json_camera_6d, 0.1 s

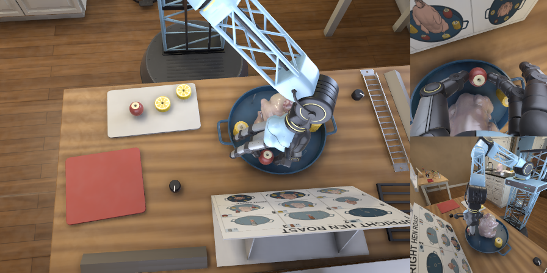R 179 55 953, -23 49 84, -94 -32 -7, 37, tips 0 -33 176, 30 95 176, 0 28 177, -30 95 177. Camera 949, 3 -40 -92
{"arm": {"position": [0.179, 0.055, 0.953], "rotation": [-0.236, 0.809, -0.539, -0.944, -0.322, -0.070], "gripper": 0.037, "thumb": [0.000, -0.033, 0.176], "index": [0.030, 0.095, 0.176], "middle": [0.000, 0.028, 0.177], "ring": [-0.030, 0.095, 0.177]}}

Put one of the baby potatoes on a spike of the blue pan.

{"arm": {"position": [0.179, 0.061, 0.967], "rotation": [-0.233, 0.809, -0.540, -0.945, -0.320, -0.071], "gripper": 0.022, "thumb": [0.000, -0.026, 0.174], "index": [0.030, 0.095, 0.176], "middle": [0.000, 0.017, 0.174], "ring": [-0.030, 0.094, 0.177]}}
